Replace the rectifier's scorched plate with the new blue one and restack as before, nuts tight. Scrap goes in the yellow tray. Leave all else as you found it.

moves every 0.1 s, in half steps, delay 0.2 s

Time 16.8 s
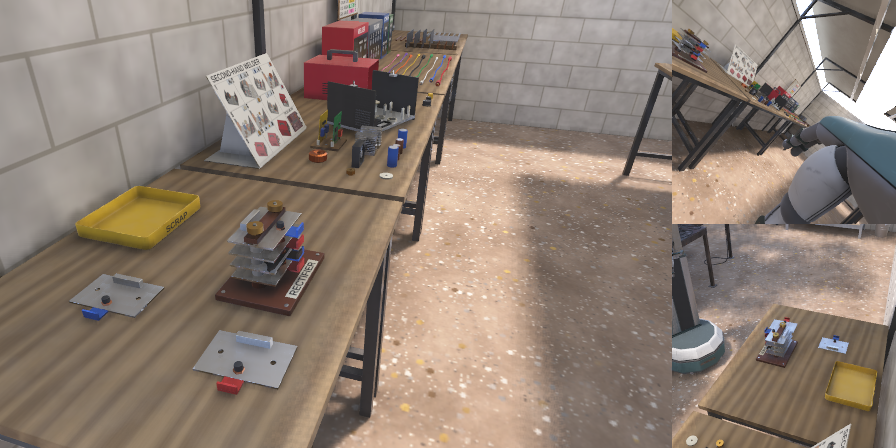C529 R651602308486588545485453587096t515488623i524605624m506606625e653506321

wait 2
Ri501500500
Ri502500500m501500500
Rm502500500
Rm502500500
hold
Ri501500500
hold
Rt500501500i500499500m500499500
R492496502500498500500t500511501i500485501m500488500
R482490503500492500500t500513501i500485501
R462480506498486498500t500513501i500489500m500488500
R443472509498478498500t500506500m500495500
R421460514498472496500t500503500m500495500
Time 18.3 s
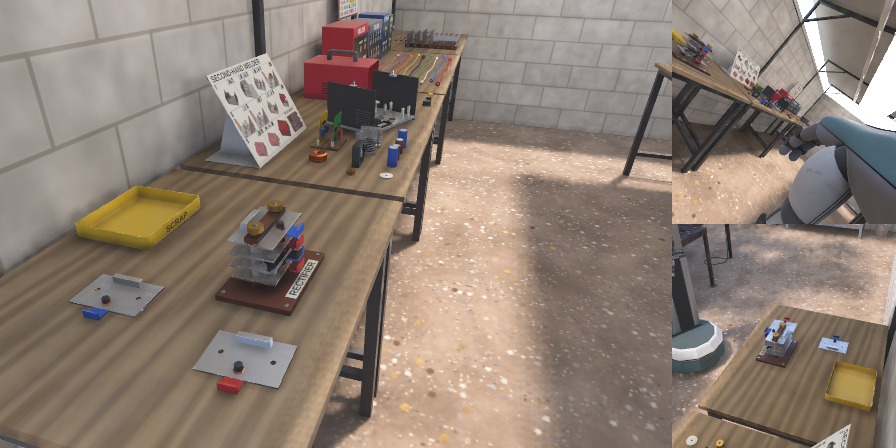C529 R649601308485588545482453586079t515499624i524591625m506595625e651505321

R401452517496466496500t500507500i500496500
R389444519496464496500t500501500i501500500
R383442516496466496500i500501500
R381438512494468494500
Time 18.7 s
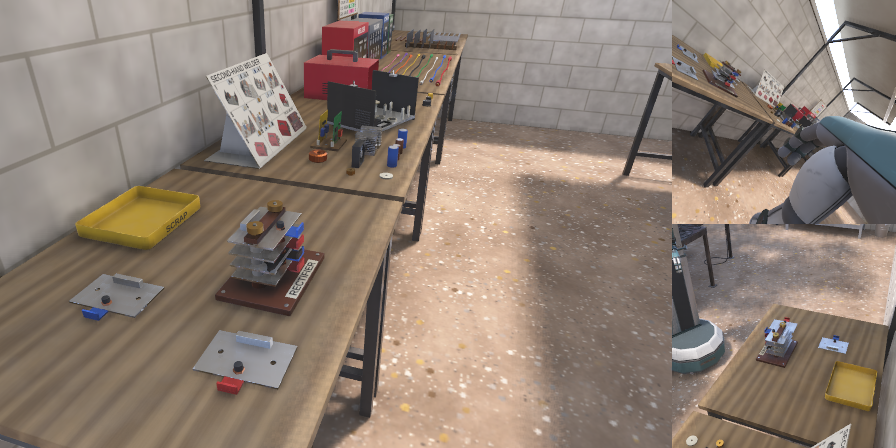C529 R631593311479590539463456582068t515506624i524588625m506590625e636490317

R382434506492468492500
R386430496488470489500
R391428485485472485500
R397428473481474481500
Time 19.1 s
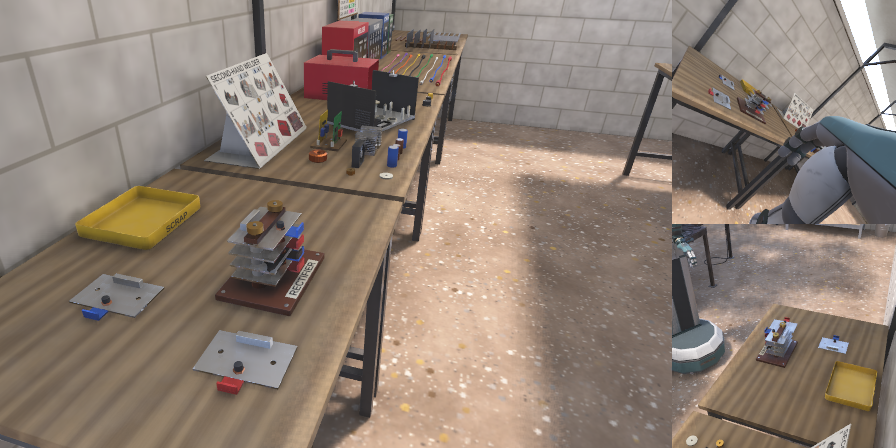C529 R607580314476592530443462572070t515505624i524589625m506589625e622462305

R404426463479474479500
R408426457477476475500
R410426454477476473500
R412428452477478473500
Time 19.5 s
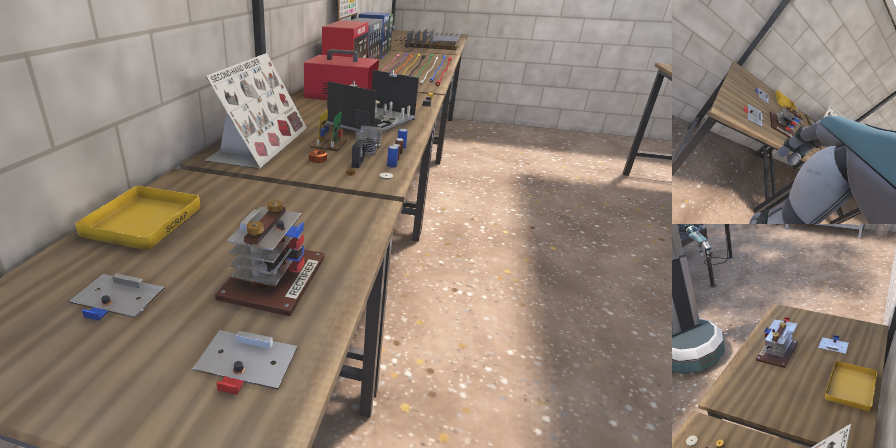C529 R587565308485598513426480564070t515505624i524589625m506589625e621434285

R414432452479478473500
R424438456483482473500
R436448461485484477500
R451462470489490483500
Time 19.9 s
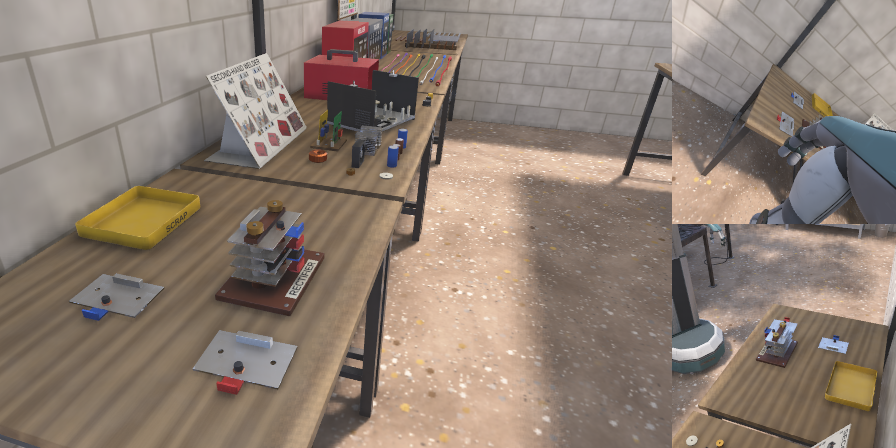C529 R570551298504600498415504552070t515504624i524589625m506589625e628419267

R467474478493492488500
R483486487
hold
R498500498
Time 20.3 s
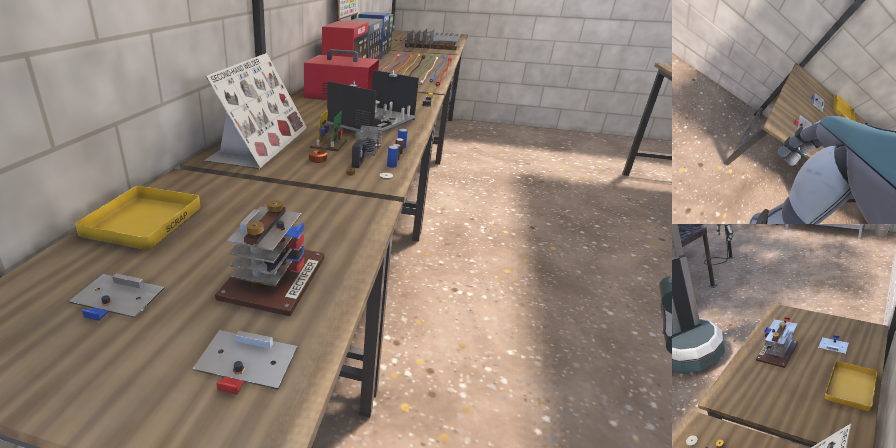C529 R561543293515598492413517545070t515504624i524589625m506589625e628417262

hold
hold
B503500497
B510500490
B520500479
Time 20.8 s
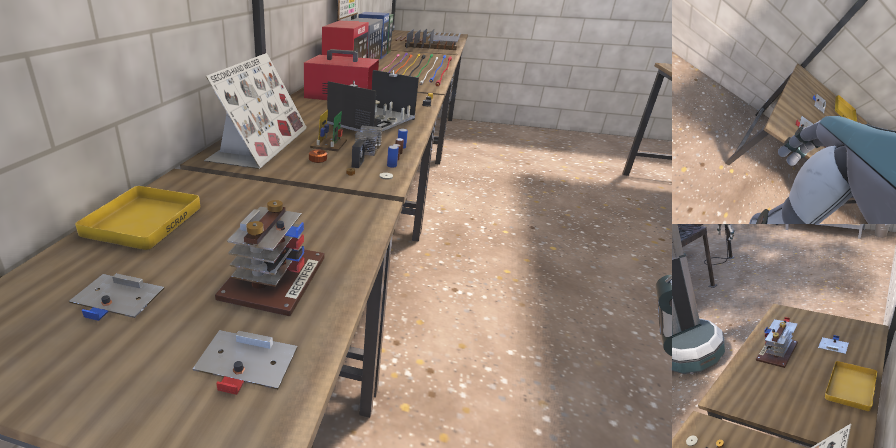C529 R561543292515598492412517545070t515504624i524589625m506589625e628417262

B531499468
B541498458
R498502506 B550498451
B557497445
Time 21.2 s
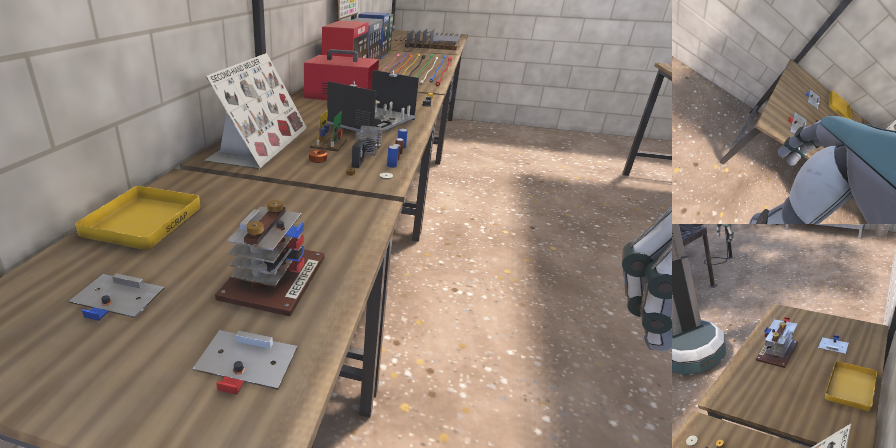C529 R560543303515599492415517550070t515504624i524589625m506589625e625417270

B563497438
R502502504 B567496432
B570495430
B572495428
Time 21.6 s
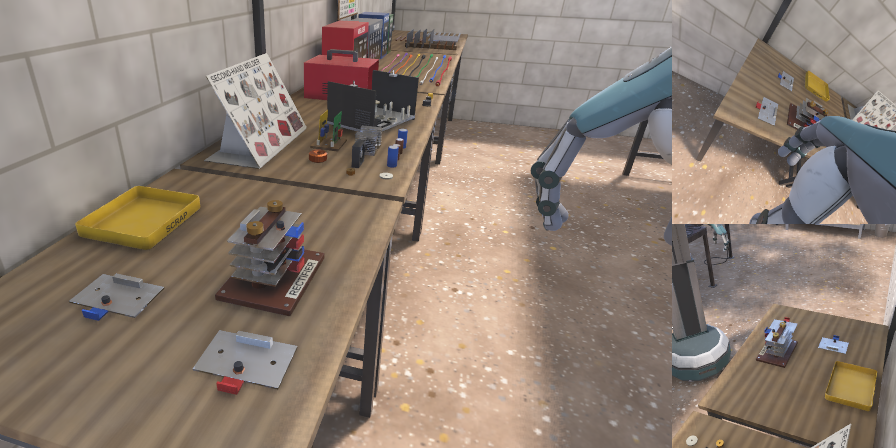C529 R558543339513599489424517563070t515504624i524589625m506589625e617417296

B572495430
B569495432
B565496435
B561496441
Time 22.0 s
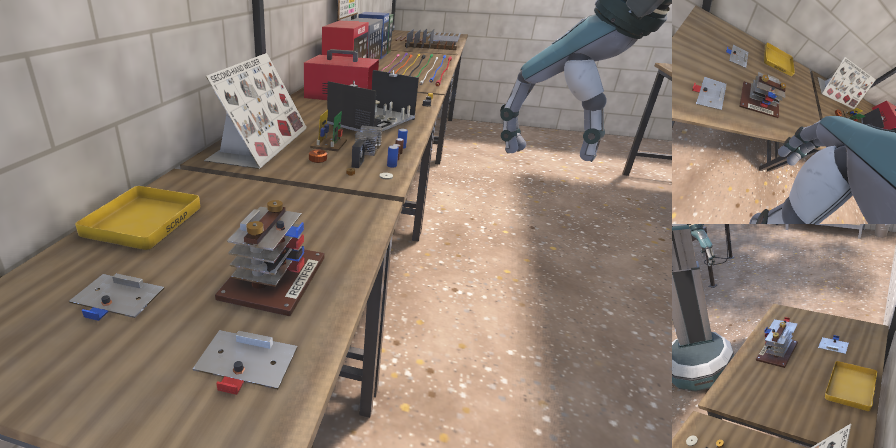C529 R565543385511598487438517577070t515504624i524589625m506589625e614417330

R502498498 B555497447
B547497454
B538498463
R500498496 B528499472
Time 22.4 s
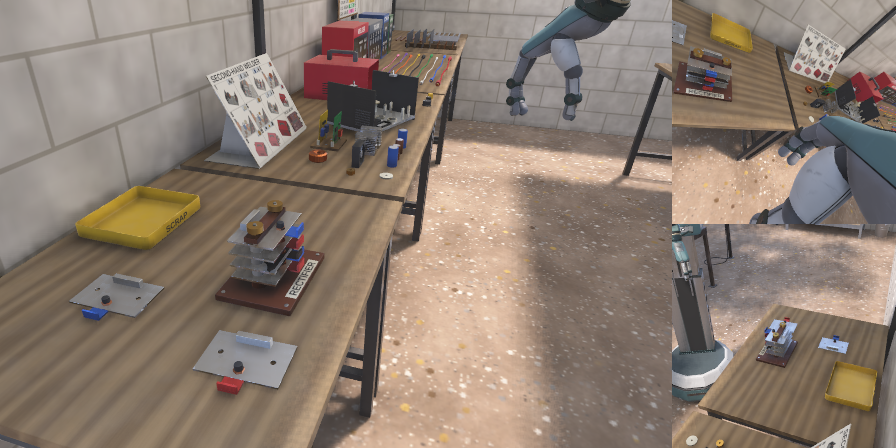C529 R578543424508598485453518587070t515504624i524589625m506589625e616417360

B518499484
R498498494
B505499503
B511499513
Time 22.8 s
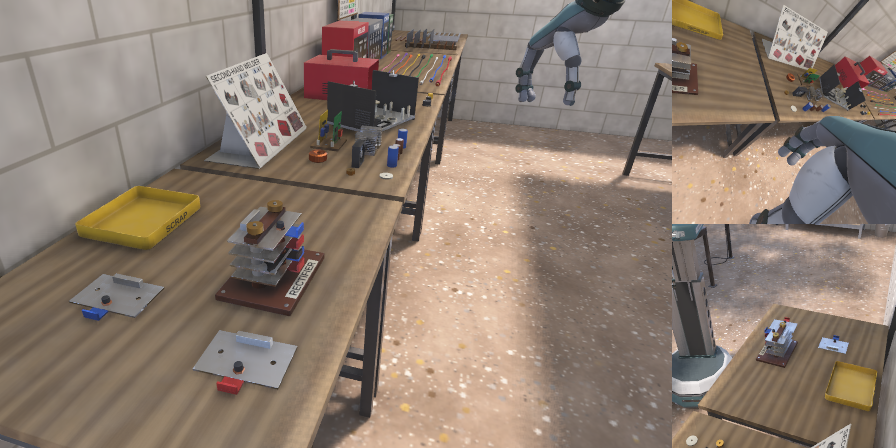C529 R587543441507598484461518590070t515505624i524589625m506589625e619417375

B520500525
R500502508 B529500539
B537501551
R496500498 B544502560
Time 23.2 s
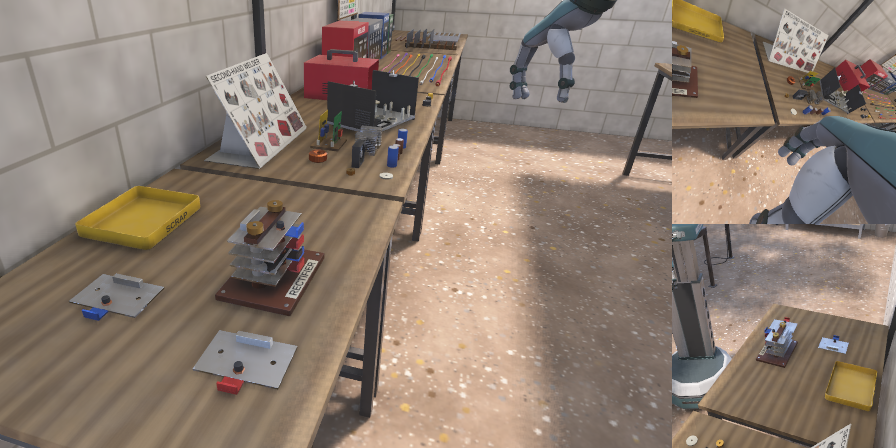C529 R583543443507599485458517589070t515504624i524589625m506589625e617417379

B549503570
B554504575
B559504581
B563505584
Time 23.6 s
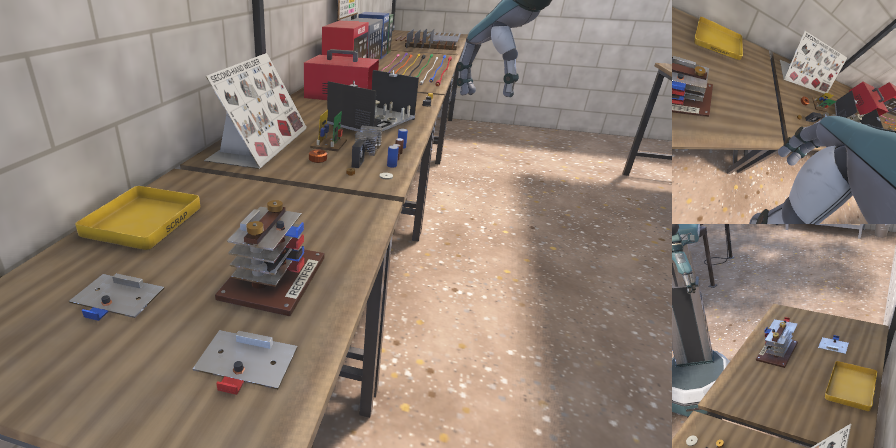C529 R561543450510599486445517582070t515504624i524589625m506589625e605417391

R498500500 B565506587
B565506587
R498500498 B564506584
B563506582
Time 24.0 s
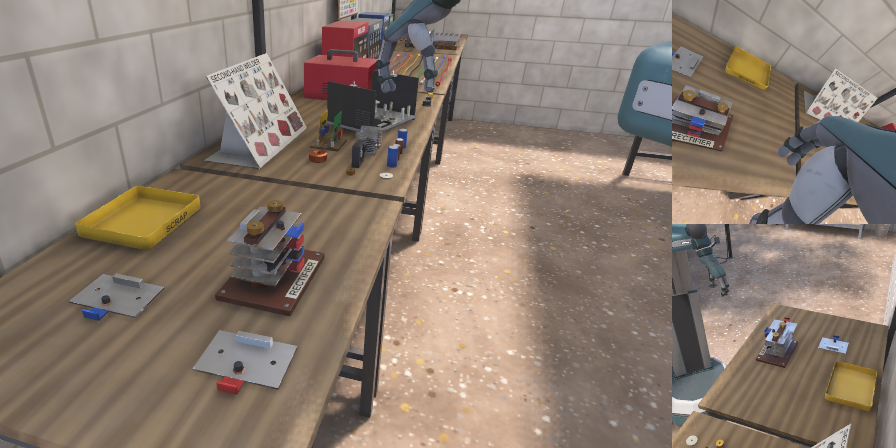C529 R527543453513598488428517567070t515504624i524589625m506589625e584417406

B560505577
B556505571
B551504564
B545504556
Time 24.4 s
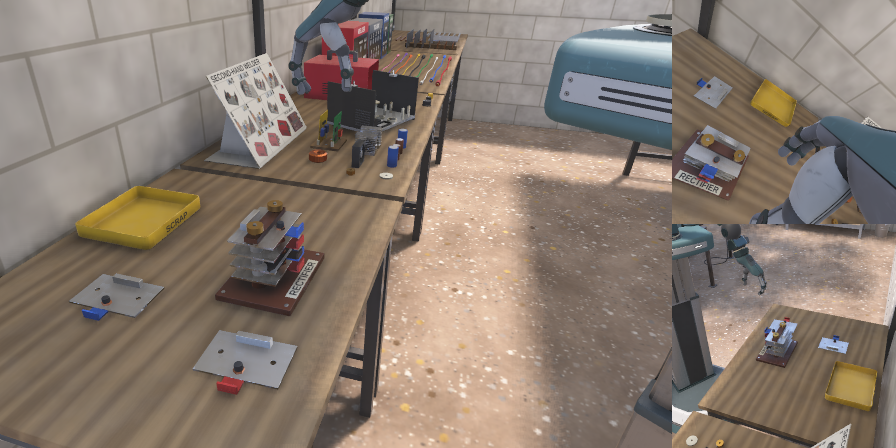C529 R492543448515598491414517548070t515504624i524589625m506589625e559417415

R502498500 B538503546
B530502537
B522502525
B514502516
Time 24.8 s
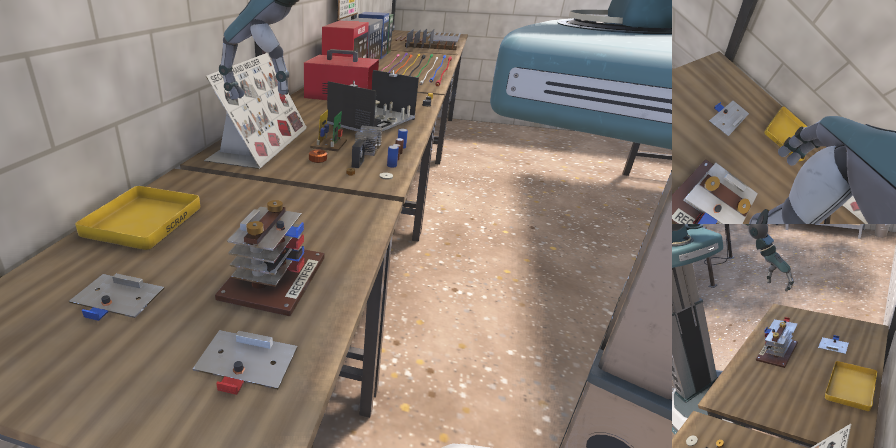C529 R468543439517598494407518532070t515505624i524589625m506589625e539417419

R504498500
hold
hold
hold
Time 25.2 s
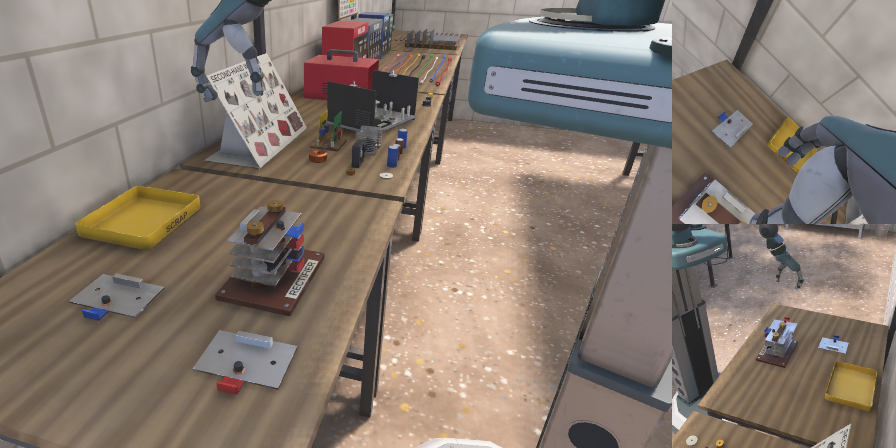C529 R461543437517598495405518527070t515505624i524589625m506589625e533417420

R498502500
hold
hold
hold
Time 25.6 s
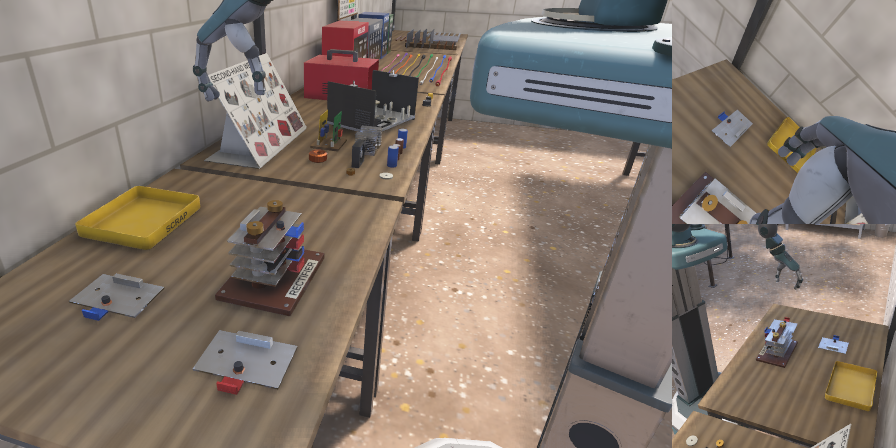C529 R461543436517598495405517527070t515504624i524589625m506589625e533417420

hold
hold
B500500500
R500506500e500508500
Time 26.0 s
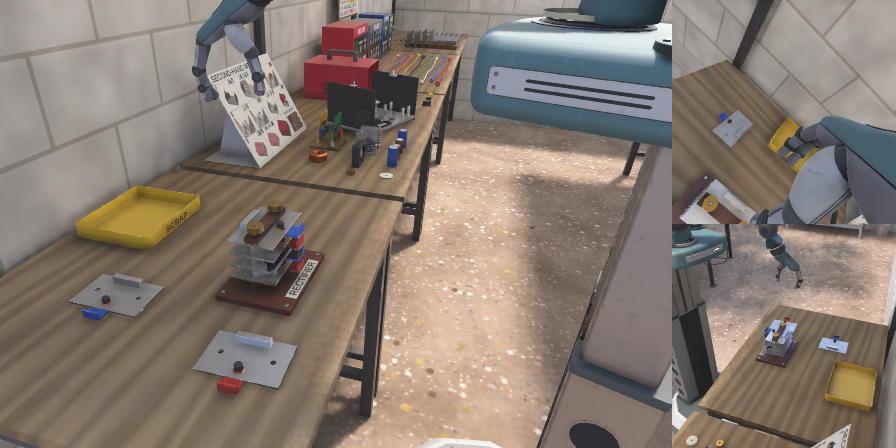C529 R461543436517598495405517527070t515504624i524589625m506589625e533417420

R500518500e500518500
R500532500e500532500
R500542500e500542500
R500552500e496548502
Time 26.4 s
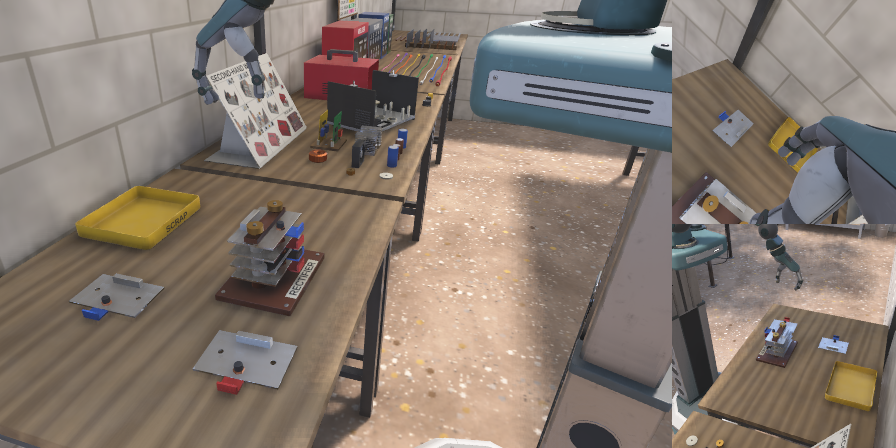C529 R461545436517598495405517527070t515504624i524589625m506589625e533418420

R500554500e494548502
R500548500e496546502
R500542500e500542500
R500542500e500542500
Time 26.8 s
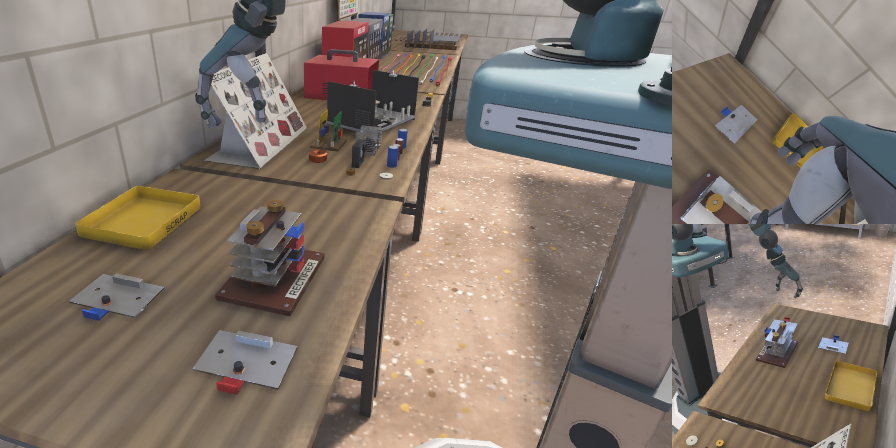C529 R461555436517598495405517527070t515504624i524589625m506589625e532428420

R500540500e502542500
R500542500e502542500
R500542500e502542500
R502544500e500544500
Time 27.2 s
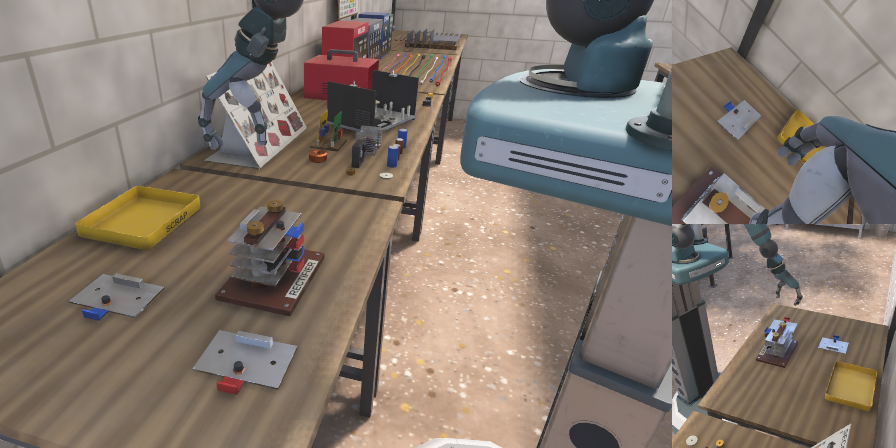C529 R461564436517598495405517527070t515504624i524589625m506589625e532437420

R500542502e502542500
R500542502e500544500
R500542500e500544500
R500544500e500544500
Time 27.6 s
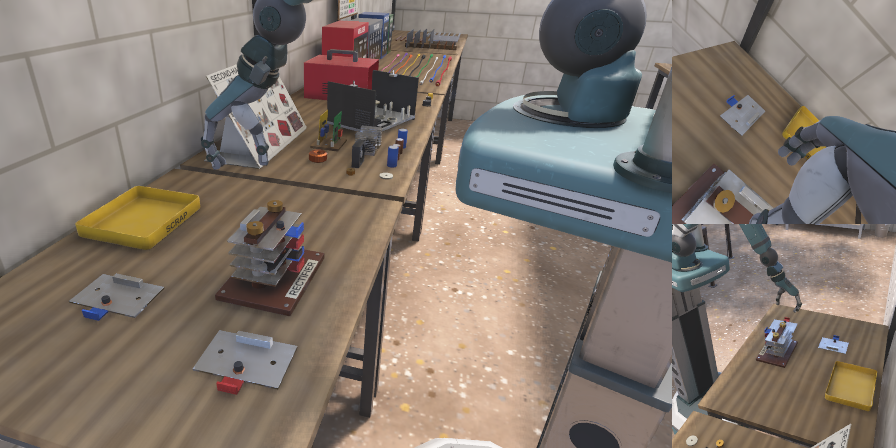C529 R461573436517598495405517527070t515504624i524589625m506589625e532446420

R500544500e500544500
R500540500e502542500
R500530500e508536496
R500516500e508524498
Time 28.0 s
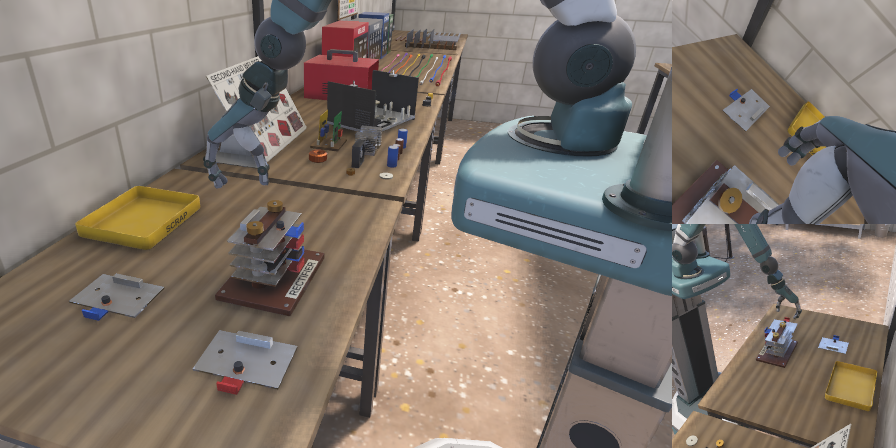C529 R461582436517598495405517527070t515504624i524589625m506589625e532455420

hold
hold
hold
hold
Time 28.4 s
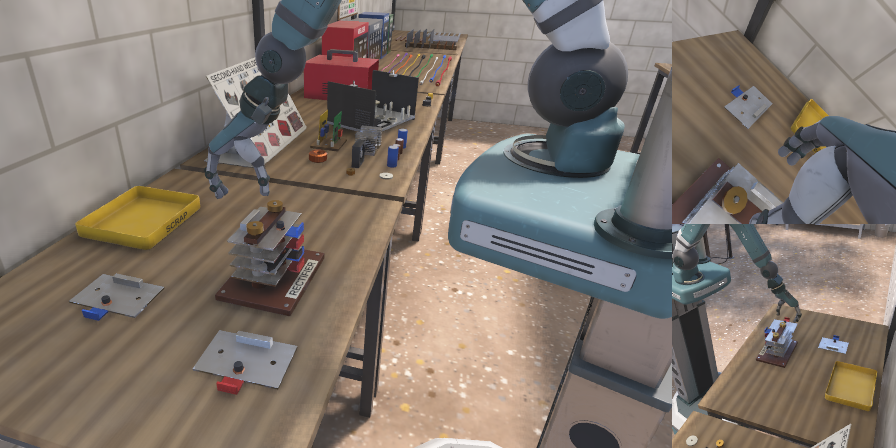C529 R461586436517599495405517527070t515504624i524589625m506589625e533460419

hold
R500488500
R500478502
R495488512500502500500
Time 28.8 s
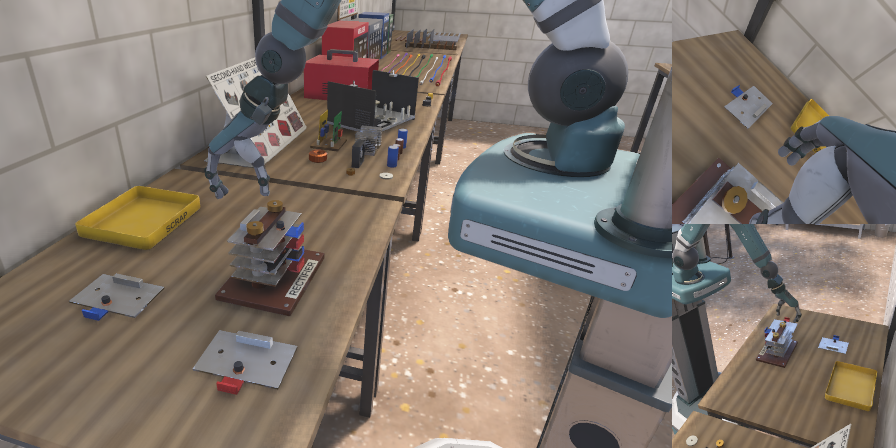C529 R461586436517598495405517527070t515504624i524589625m506589625e533460420

R489508521500504500500
R487540525500506500500
R489562525
R493560516500502500500
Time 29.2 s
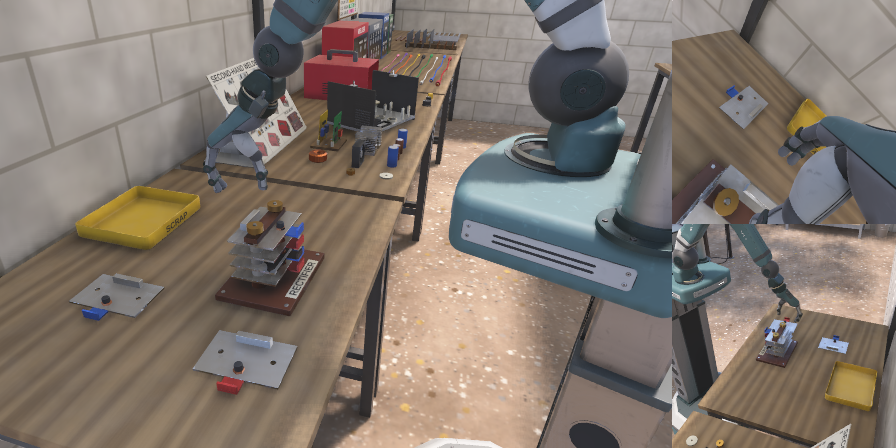C529 R459585439517598495406517529070t515505624i524589625m506589625e533460420

R498546506
R502524502
hold
hold
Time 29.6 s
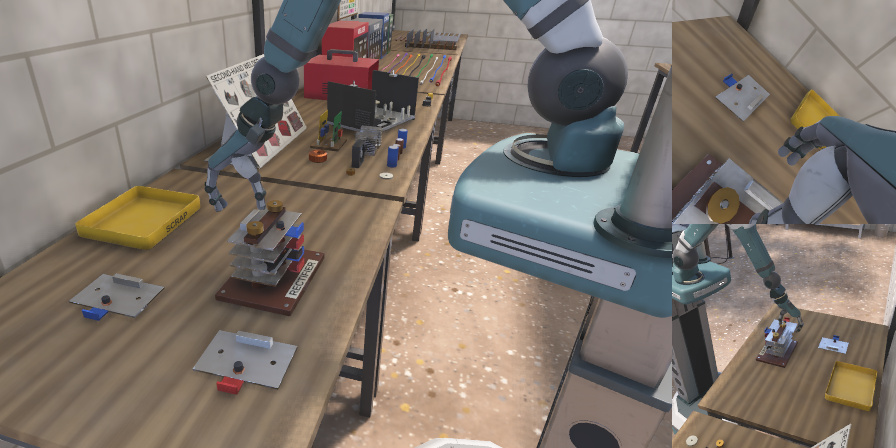C529 R458596441517598495406518530070t515505624i524589625m506589625e526466424

R500500500
R500502500
R502512498
R504524498
R504530498
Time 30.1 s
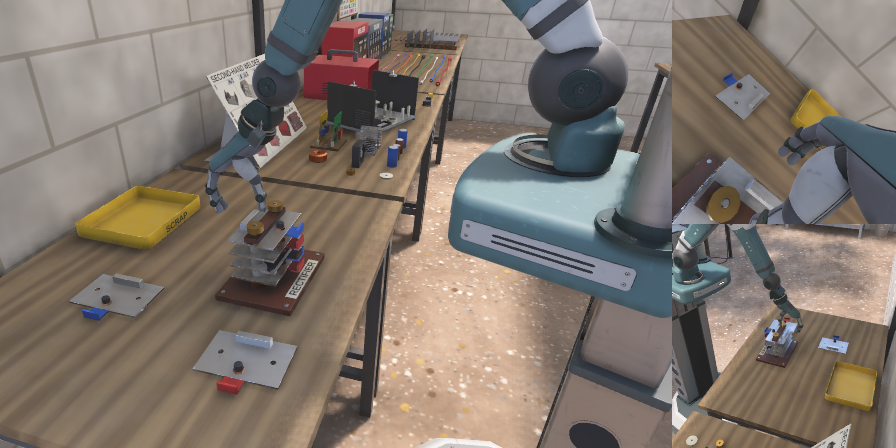C529 R458597442517598495406518530070t515504624i524589625m506589625e525467424

R502528496
R491518488500496500500
R479508479500494500500
R475502479500494500500
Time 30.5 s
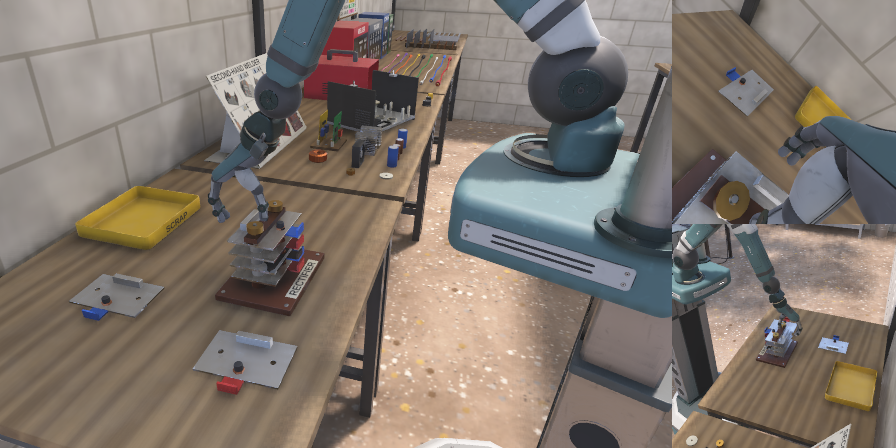C529 R459602441517598495406518530070t515504624i524589625m506589625e522470425

R477500485500496500500
R481498481500496500500
R489500475500496500500t505500500
R499500470500494500500t509499501
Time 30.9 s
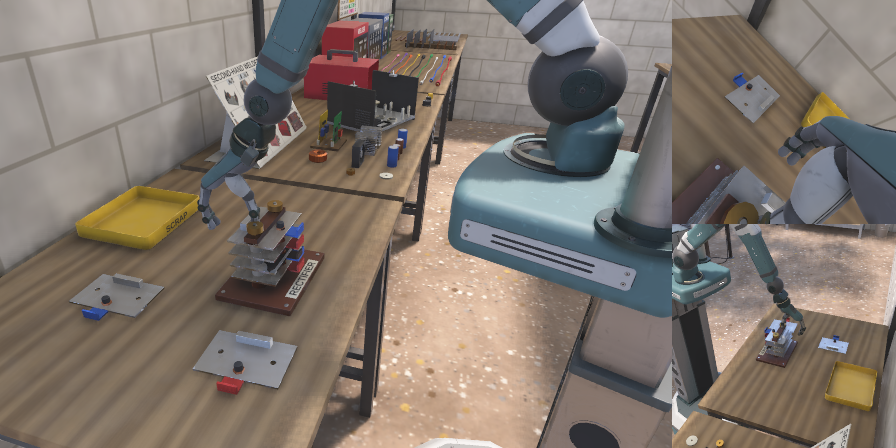C529 R455603438517598495405518526070t511504624i524589625m506589625e520472423

R508500468500496500500t514498501
R519500473500498500500t518494501
R529502481t518488501
R534502496t509485500
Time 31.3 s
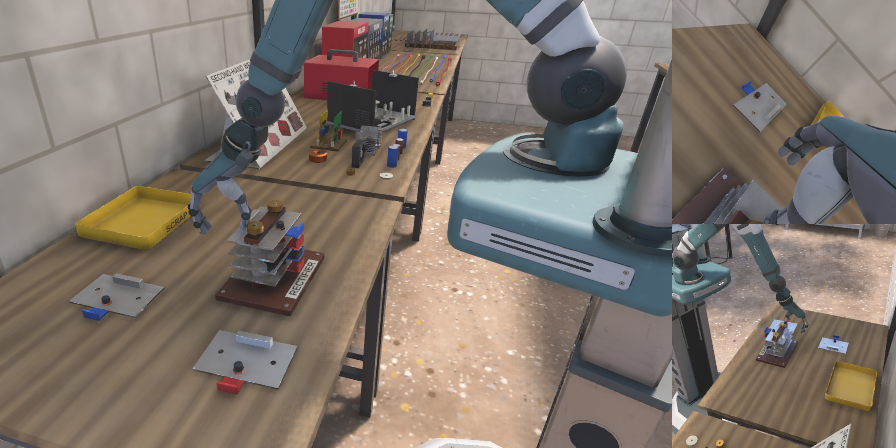C529 R453602432517598497404517521060t506514624i524589625m506589625e519472420

R528500507500504500500t501486499
R517500517500506500500t495496499
R511500525500506500500t492502500
R503500530500506500500t493504500
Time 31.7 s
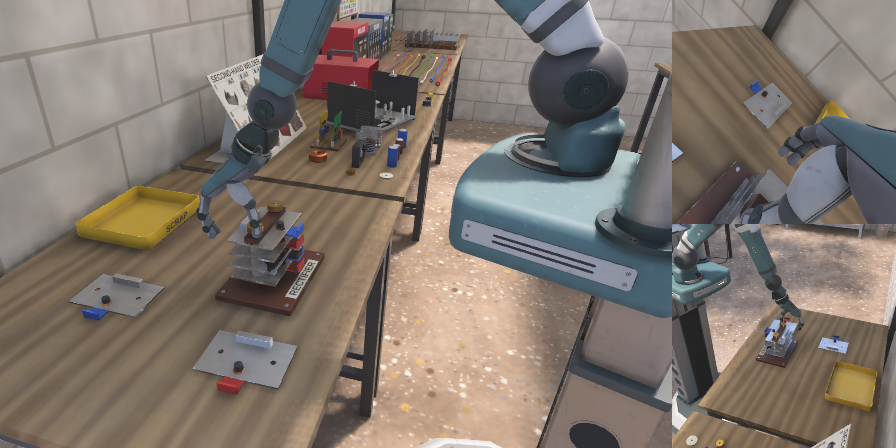C529 R458603430517598496404517522073t524501624i524589625m506589625e521470420

R494498532500506500500t492506501
R483498527t492507501
R473498521500502500500t494509501
R474500509t498510501
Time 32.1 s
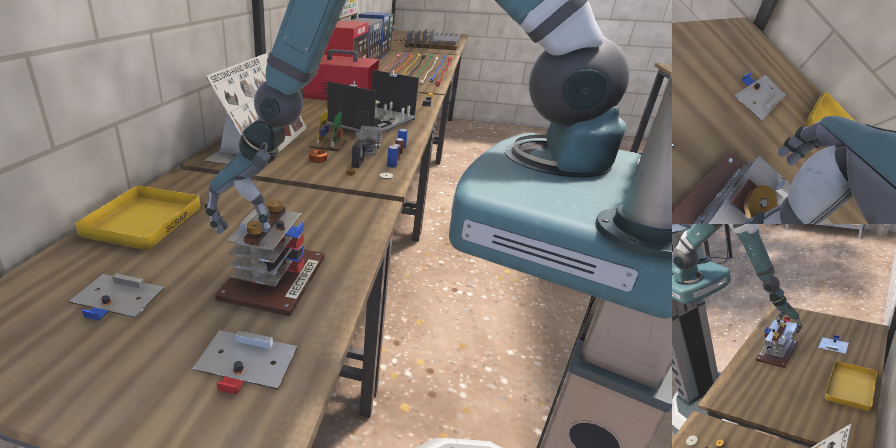C529 R460603435517598495405518526077t518498624i524589625m506589625e521470422

R476500497500498500500t502510500
R481500483500496502500t504507500
R489500475500494500500t504503500
R499500472500494500500t506499500
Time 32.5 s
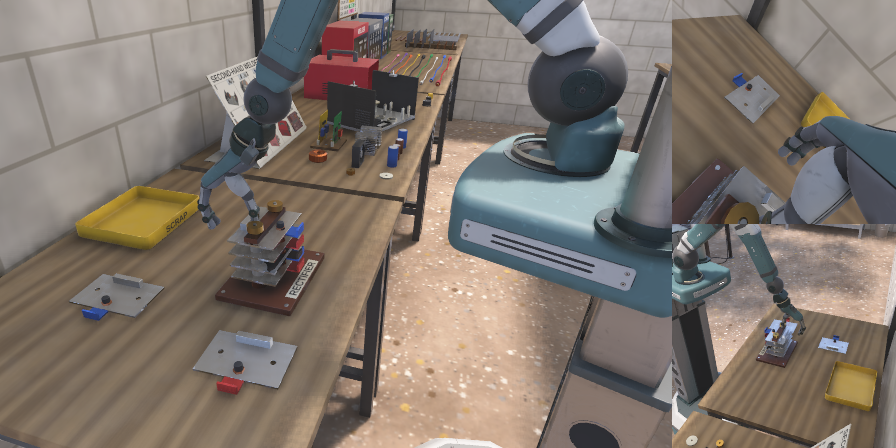C529 R455603437517598495405518527068t510507624i524589625m506589625e520472423

R507500470500494500500t507495501
R519500473t508491501
R527502481t507488500
R530504493t504484500
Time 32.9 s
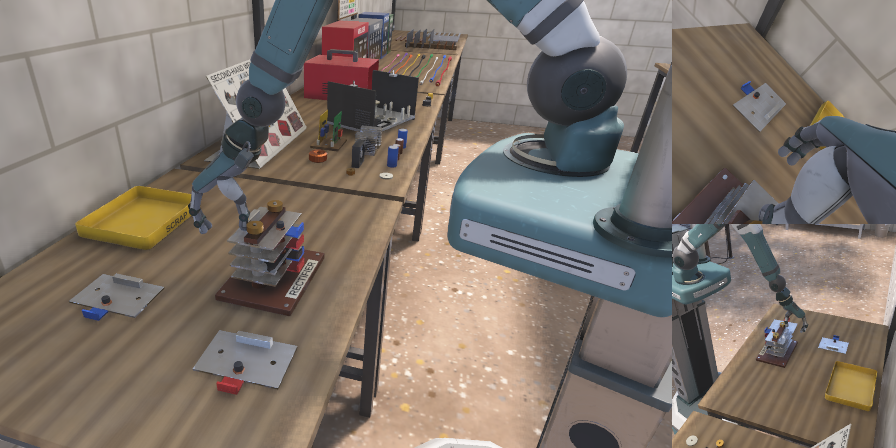C529 R453602432517598496404517522059t512516624i524589625m506589625e519471420

R530502503500502500500t499482499
R523500515500504500500t494484499
R515500525500506500500t491489499
R503500530500506500500t491495499
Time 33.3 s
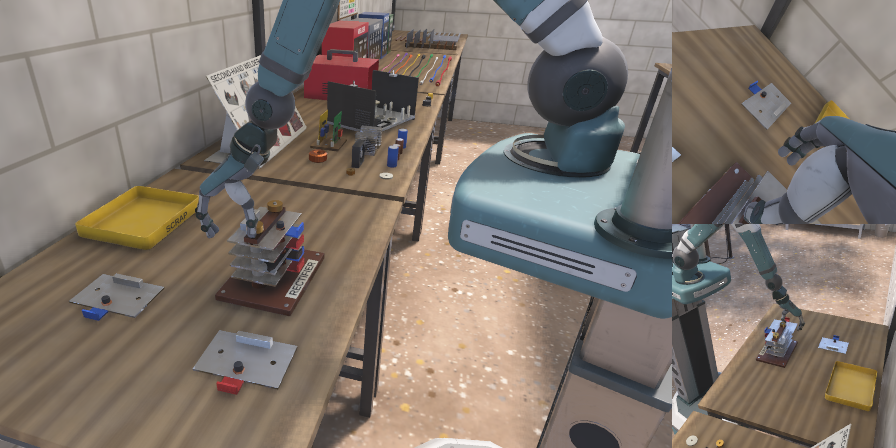C529 R458602430517598496404517522068t524506625i524589625m506589625e521470420

R493500528500506500500t494500500
R485500525t496503500
R481500519t498505500
R478500507t499508501
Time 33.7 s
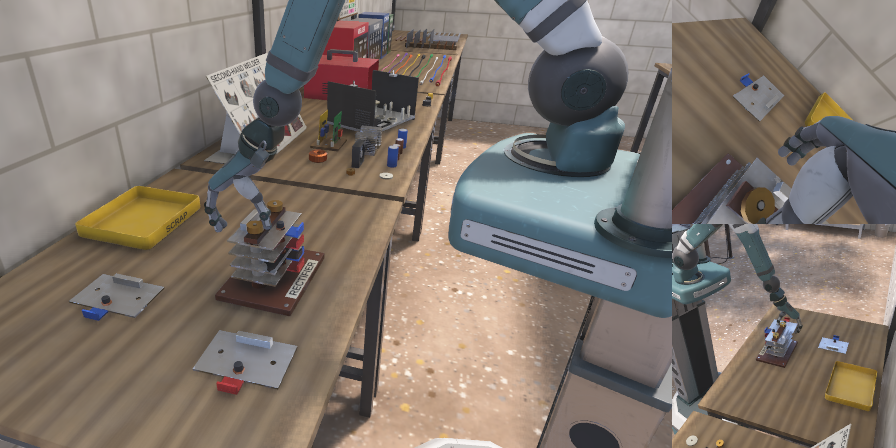C529 R459602435517598495405517527080t514495623i524589625m506589625e521470422

R476500495500498500500t501508501
R481498485500496500500t504508501
R489498475500494500500t506506501
R497500470500494500500t509504501
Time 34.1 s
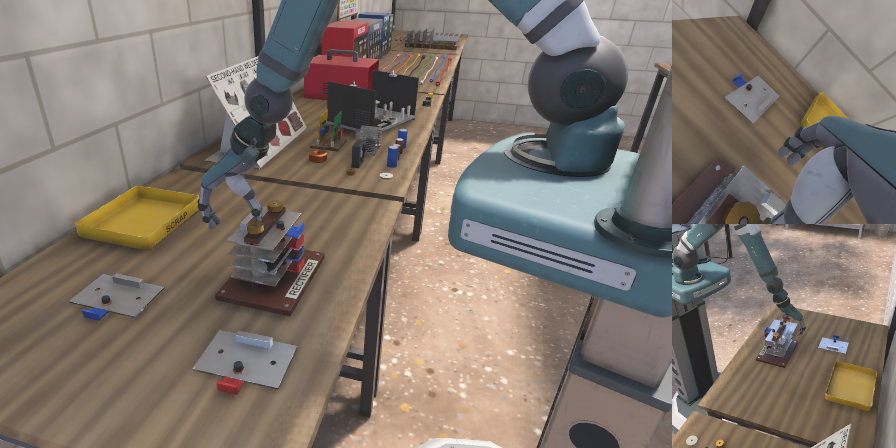C529 R455603437517598495405517527074t509500624i524589625m506589625e520471423

R508502468500496500500t513501501
R519502473500498500500t516496501
R529502481t513490501
R530502493t507486500
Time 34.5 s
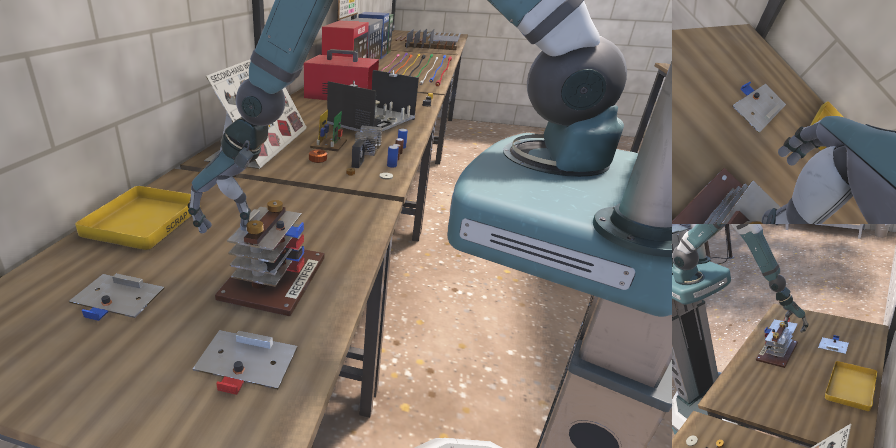C529 R453602432517599496404517522060t509515624i524589625m506589625e519471420

R528502505t500485500
R521502515500504498500t496488499
R515500523500506500500t495492499
R503498528500506500500t494497499
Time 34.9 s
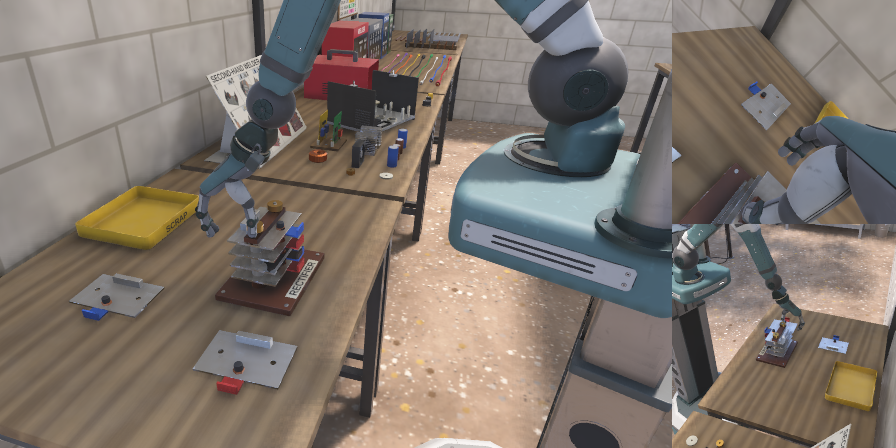C529 R458602430517599496404517522069t526506625i524589625m506589625e521470420

R493498530500506500500t492501500
R485500525t492503500
R479500521500504500500t492506500
R483500511t496508500
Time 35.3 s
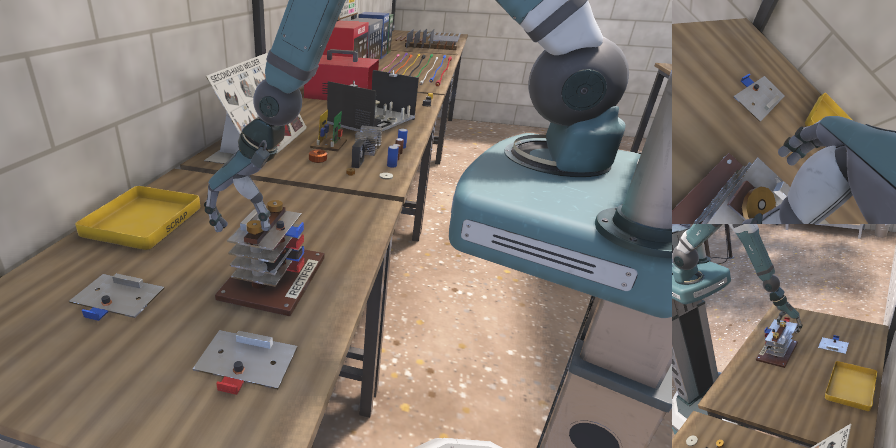C529 R459602435517598495405518526079t520495623i524589625m506589625e522470422

Rt500508501
R498500500t502507501
Rt503505501
R498500500t504504500
